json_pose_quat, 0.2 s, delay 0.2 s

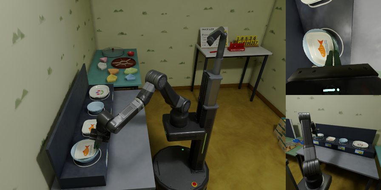R 656 355 170, 35 -3 -94, -94 0 -35, 4. Base. Camera 439 1198 1055, -7 -84 -54, -100 8 -1
{"arm": {"position": [0.656, 0.355, 0.170], "rotation": [0.115, -0.695, 0.697, -0.136], "gripper": 0.004}, "base": [0.000, 0.000, 0.000]}

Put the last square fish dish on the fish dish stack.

{"arm": {"position": [0.655, 0.355, 0.186], "gripper": 0.000}}
